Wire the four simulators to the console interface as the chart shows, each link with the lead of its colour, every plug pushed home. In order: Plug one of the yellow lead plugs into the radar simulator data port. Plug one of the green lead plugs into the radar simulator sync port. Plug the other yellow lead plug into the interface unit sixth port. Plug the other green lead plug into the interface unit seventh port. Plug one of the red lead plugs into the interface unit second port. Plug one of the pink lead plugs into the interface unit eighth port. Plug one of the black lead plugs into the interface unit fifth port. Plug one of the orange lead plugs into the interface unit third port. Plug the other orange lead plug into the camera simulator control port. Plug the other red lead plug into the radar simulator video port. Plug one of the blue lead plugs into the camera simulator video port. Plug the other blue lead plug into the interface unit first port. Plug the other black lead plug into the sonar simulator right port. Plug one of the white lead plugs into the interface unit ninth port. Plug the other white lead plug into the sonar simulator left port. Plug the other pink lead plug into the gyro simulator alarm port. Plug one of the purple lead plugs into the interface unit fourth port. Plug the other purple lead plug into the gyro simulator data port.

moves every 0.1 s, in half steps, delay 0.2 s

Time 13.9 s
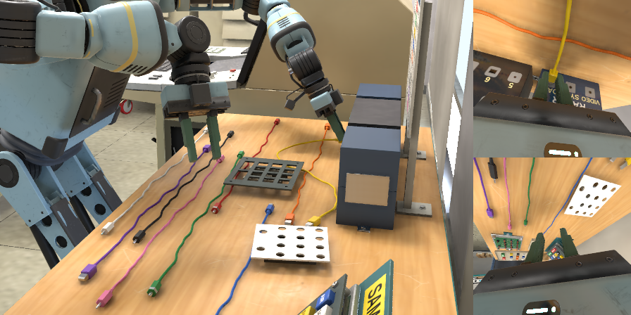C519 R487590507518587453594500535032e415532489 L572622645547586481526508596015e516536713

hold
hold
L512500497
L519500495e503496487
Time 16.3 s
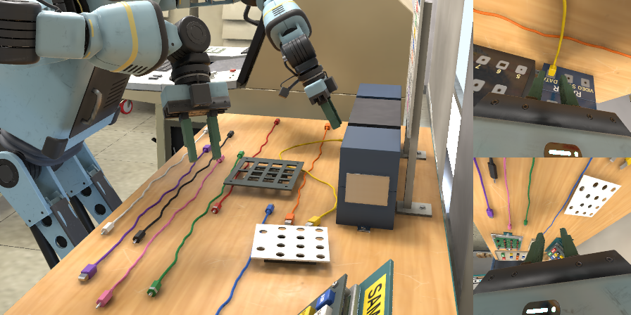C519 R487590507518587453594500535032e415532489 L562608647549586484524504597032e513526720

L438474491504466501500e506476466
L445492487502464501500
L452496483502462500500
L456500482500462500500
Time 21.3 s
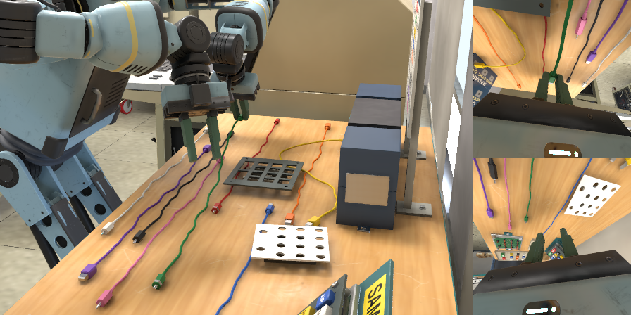C519 R487590507518587453594500535032e415532489 L507602634522587545409501542014e516528677

L539470500500534500500
L540476504500534500500
L543480506500536500500
L544486510500536500500
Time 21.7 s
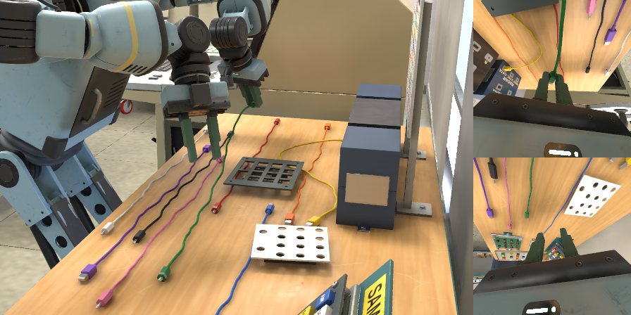C519 R487590507517587453594500535032e415532489 L516595634533587538424500565014e516522683

L543494514500536500500
L546500517500536498500
L547506521500534498500e498488550
L548512525500534500500e497492554
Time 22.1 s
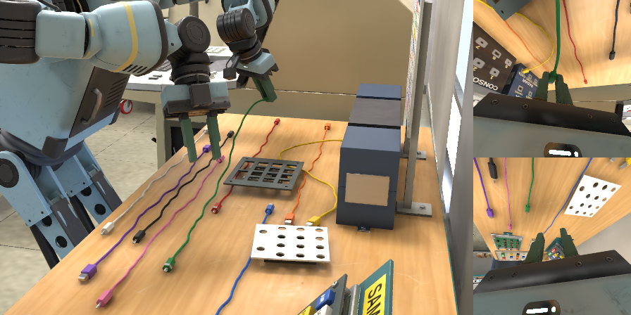C519 R487590507518587453594500535032e415532489 L525593637542586527445500583014e517520692

L548516527500536500500
L547524532500536500500
L550526535500534500500
L550530535500534500500
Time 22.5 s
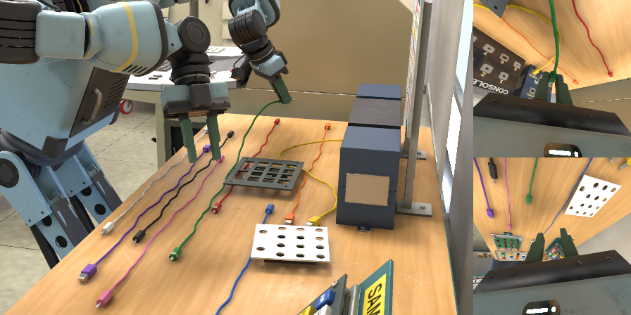C519 R487590507518587453594500535032e415532489 L536597643548586515469500595014e516520704

L550532537500536500500
L551534539500536500500
L551534539500534498500
L552536536500534498500
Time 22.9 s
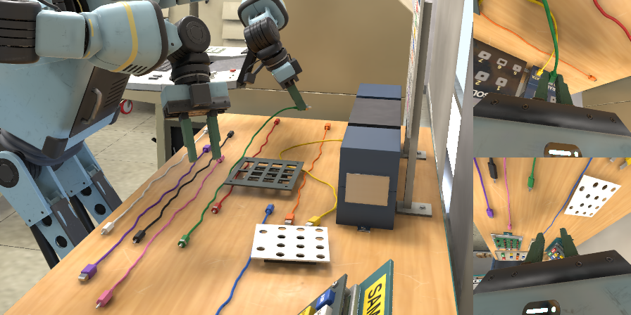C519 R487590507518587453594500535032e415532489 L547604651550587502496500600014e513524718

L554538534500534500500
L558540525500528500500e492532527
L558544516500522500500e500540508
L554542503500512500500e506532492
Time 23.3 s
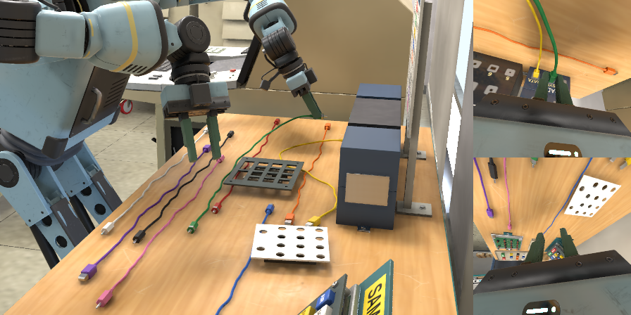C519 R487590507518587453594500535032e415532489 L559613658549586490520500598014e511529727

L549536492
L540532488500502500500
L534526489
L519516495
